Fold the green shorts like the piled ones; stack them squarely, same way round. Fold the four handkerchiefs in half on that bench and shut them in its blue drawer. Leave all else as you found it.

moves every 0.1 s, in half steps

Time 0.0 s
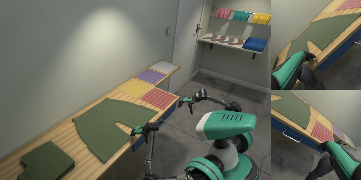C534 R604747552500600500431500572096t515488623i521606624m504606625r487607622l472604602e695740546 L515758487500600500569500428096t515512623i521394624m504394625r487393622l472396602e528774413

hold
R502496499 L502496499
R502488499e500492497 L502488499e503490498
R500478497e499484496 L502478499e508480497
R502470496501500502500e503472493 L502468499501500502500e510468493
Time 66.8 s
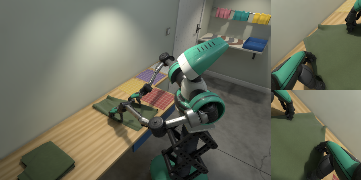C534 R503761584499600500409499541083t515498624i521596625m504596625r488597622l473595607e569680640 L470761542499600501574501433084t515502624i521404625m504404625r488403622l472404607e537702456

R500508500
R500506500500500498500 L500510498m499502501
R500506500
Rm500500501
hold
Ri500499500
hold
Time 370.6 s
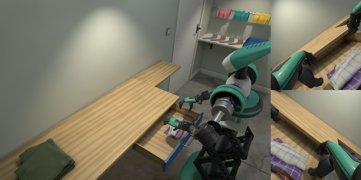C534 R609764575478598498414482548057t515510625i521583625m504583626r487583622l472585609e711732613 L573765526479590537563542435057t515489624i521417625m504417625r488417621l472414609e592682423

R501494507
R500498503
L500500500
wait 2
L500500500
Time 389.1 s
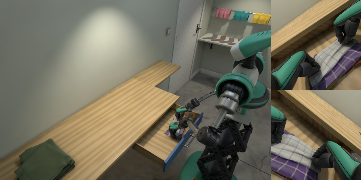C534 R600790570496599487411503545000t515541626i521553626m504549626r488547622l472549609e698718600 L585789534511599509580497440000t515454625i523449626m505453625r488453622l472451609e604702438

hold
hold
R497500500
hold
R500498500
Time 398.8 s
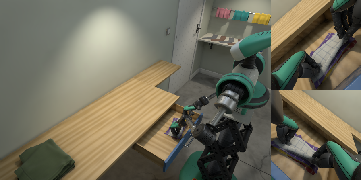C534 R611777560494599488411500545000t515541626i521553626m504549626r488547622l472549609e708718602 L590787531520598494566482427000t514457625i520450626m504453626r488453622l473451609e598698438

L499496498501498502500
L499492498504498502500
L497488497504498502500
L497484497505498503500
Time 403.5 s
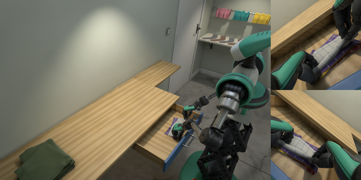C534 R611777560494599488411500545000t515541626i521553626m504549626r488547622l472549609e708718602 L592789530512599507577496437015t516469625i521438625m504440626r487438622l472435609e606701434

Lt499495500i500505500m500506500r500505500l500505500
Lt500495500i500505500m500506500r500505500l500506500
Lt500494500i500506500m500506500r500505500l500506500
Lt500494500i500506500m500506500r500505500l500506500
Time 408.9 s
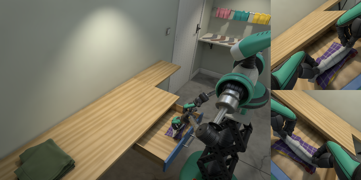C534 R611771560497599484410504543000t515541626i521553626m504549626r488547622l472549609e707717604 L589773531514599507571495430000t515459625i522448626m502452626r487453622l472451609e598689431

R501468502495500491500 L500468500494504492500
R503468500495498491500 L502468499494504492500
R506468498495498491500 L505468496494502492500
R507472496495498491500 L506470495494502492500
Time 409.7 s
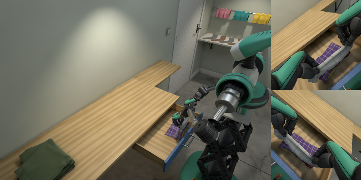C534 R614760559508597478410517541000t515541626i521553626m504549626r488547622l472549609e704715606 L591761529523597499567483428000t515458625i522448626m502452626r487453622l472451609e594683430

L500496500499500498500
L500500500
hold
hold
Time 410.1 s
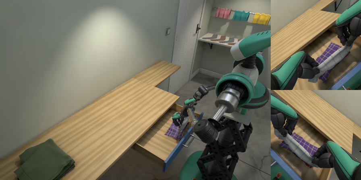C534 R614760559509597478410518541000t515541625i521553626m504549626r488547622l472549609e703715607 L591761529523597498567482428000t515458625i522448626m502452626r487453622l472451609e594682430

hold
hold
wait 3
R495498504501502502500 L495498504501500502500
R491496508501502504500 L491498508503500503500
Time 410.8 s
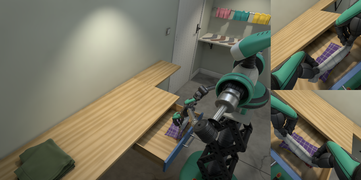C534 R614760559509597478411517541000t515541626i521553626m504549626r488547622l472549609e703715607 L591761529523597498567483428000t515458625i522448626m502452626r487453622l472451609e594683430

R485494513502502506500 L483496511504500505500
R480496517504502507500 L479496515505498503500
R474496519505502509500 L474496519507498505500
R471496521505502509500 L471496521508498506500
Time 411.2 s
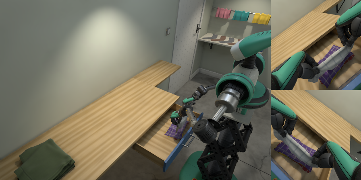C534 R610759562504598480410513543000t515541626i521553626m504549626r488547622l472549609e703715607 L587760532521598501568486428000t515458625i522448626m502452626r487453622l472451609e594684431

R469496523505502509500 L469496523509498508500
R468498524506502511500 L469498523509498508500
R469500525506502513500 L469502523510498510500
R469504525507502515500 L468504524510498512500
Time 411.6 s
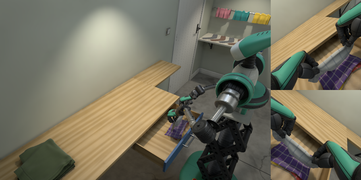C534 R603759568496599484410504544000t515541626i521553626m504549626r488547622l472549609e701714608 L580760537514599509569496428000t515458625i522448626m502452626r487453622l472451609e594687433

R469508525507504515500 L466508525513498513500
R466512525507504515500 L465512524513496513500
R471516521508502516500 L471516521513496513500e506520511
R477518516508502516500 L479518515513498513500
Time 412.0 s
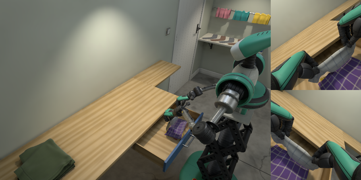C534 R595761573485598490412492546000t515541626i521553626m504549626r488547622l472549609e701715607 L573762542506598517571508430000t515458625i522448626m502452626r487453622l472451609e595691435

R489524509508504516500 L489524509513498513500
R497528503507504515500e514508491 L498530501512496511500
R505536496507502515500 L503536497512496511500
R507540496507502515500 L506538495510498512500
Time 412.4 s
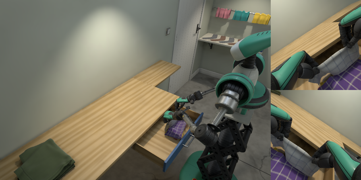C534 R594766574476597494414481547000t515541626i521553626m504549626r488547622l472549609e703716605 L571767544498597525571519432000t515458625i522448626m502452626r487453622l472451609e600696435

R512538493505502512500 L511538491508498509500
R515534490502502506500 L517534489
R521530485503502503500 L521530485503500503500
R525526480 L526526481503500503500
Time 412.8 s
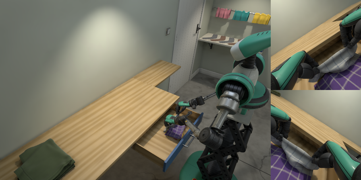C534 R596774573470595498416474547000t515541626i521553626m504549626r488547622l472549609e707719601 L573775542493595529571525434000t515458625i522448626m502452626r487453622l472451609e607701434

R526524478500500503500 L527524480
R526524481 L528524480
R527524483500500500500 L526524481
R526524481500500497500e511502494 L526524481499500498500
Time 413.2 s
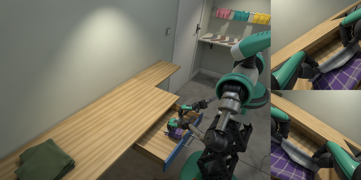C534 R602779568468595498416473547000t515541626i521553626m504549626r488547622l472549609e711720598 L579780537492595530570527434000t515458625i522448626m502452626r487453622l472451609e613703432

R525522480499500496500 L526522481497500497500
R524522482498498494500 L524522482496500495500
R524520482496498493500 L523520484494502492500
R520516486495498491500 L520516483491502492500
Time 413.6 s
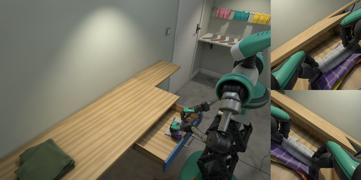C534 R607784564472596497415477547000t515541626i521553626m504549626r488547622l472549609e713720597 L585785534495596528571523433000t515458625i522448626m502452626r487453622l472451609e615703430

R514510489495498491500 L514510489493502495500
R509506492 L511508491496502495500
R505504496
R503502497499500498500 L502500499499500498500
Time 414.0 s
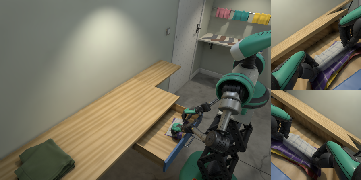C534 R610786563476597494413481547000t515541626i521553626m504549626r488547622l472549609e713720597 L587787532499597524571518432000t515458625i522448626m502452626r487453622l472451609e614702430

hold
hold
hold
hold
R504500499499500496500t501518493i500490496m500497498r499503500l500502500 L506502495496500498500t503474488i498515494m503507496r500498500l500498500
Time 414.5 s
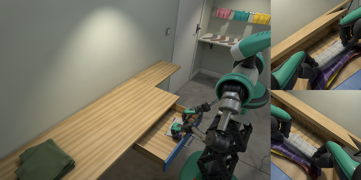C534 R610786562477597494413482547000t515541626i521553626m504549626r488547622l472549609e713720597 L587787532499597524571518432000t515458625i522448626m502452626r487453622l472451609e614702430

R509502495498498491500t500503497i500502499m500508499r499508500l498510501 L510504490493502495500t502492495i499501498m502495498r500492500l498489501
R509502495497498490500t500486499i500515501m500518500r499523501l499521501 L508502491493502495500t500513499i499485500m501481499r499482501l499477501
R506500495495498491500t499479499i499517500m500522501r499523500l500521500 L505500493492502494500t500521500i498479499m501479499r500480500l501477500
R506500498495498491500t500479500i500517499m500517500r501517500 L505500496494502492500t500524501i498480499m501483500l502486499
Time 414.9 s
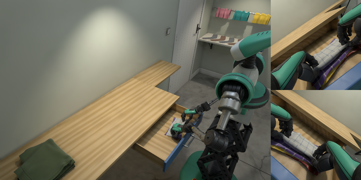C534 R612786561483598491412489546019t515531624i521565627m504565626r487566622l471568610e713720597 L589788530503598519571512430016t515467624i522436626m504436625r487437622l471431611e611700430

R506500498495498491500t500489500i500508499l501508499 L505498496494502492500t500513501i499490500m500491500r501490499l502494499
R506500498495498491500t500497500m500502499 L506500495492500494500t500504500
R506498495495498491500l501502500 L505498496492500494500r500496500
R507498496495498491500 L505498496494502492500i500501500
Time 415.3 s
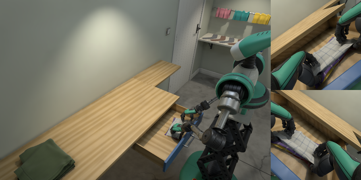C534 R613786561488599488411495545038t515520624i521573626m504573625r488573622l472575609e712719599 L590788529507599515571506429039t515480624i521426626m504427625r488427621l473425610e608698431

R506498498495498491500 L503498495494502492500
R506500498495500491500 L503498495491502492500
R505498496495500491500 L505498496491502492500
R505498496495498491500 L502498496492502494500
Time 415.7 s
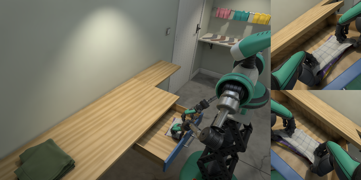C534 R615786560496599484411503545037t515520624i521573626m504573625r488573622l473575609e711719599 L591787528513599509570497428038t515480624i521427626m504427625r487426622l473425610e604696431

R505498496495498491500 L503498495495502494500
R504498499498498494500 L503498497496500495500
R502498499
hold
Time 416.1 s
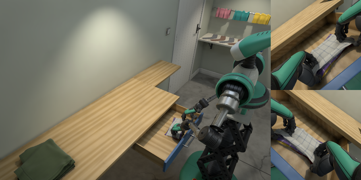C534 R616786559500598483410508543037t515520624i521573626m504573625r488573622l473575609e710719600 L592787527517598505569492428038t515480624i521427626m504427625r487426622l473425610e603696432

hold
hold
R502498499497500497500 L500496500499502498500
R502494499498500494500e490496510 L502494499496502495500
R503490500497498490500 L500488497494502492500
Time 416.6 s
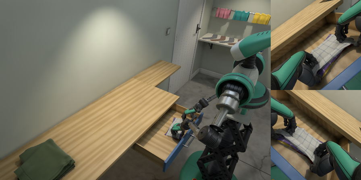C534 R616785559502598482410510543037t515520624i521573626m504573625r488573622l473575609e709719601 L592787527518598504568491428038t515480624i521427626m504427625r487426622l473425610e602695432

R504486499494498487500 L502484496490502490500e477482506
R506478501493498488500 L499476496490502490500
R504470502494498489500 L499470496492502491500
R505464503 L498464494
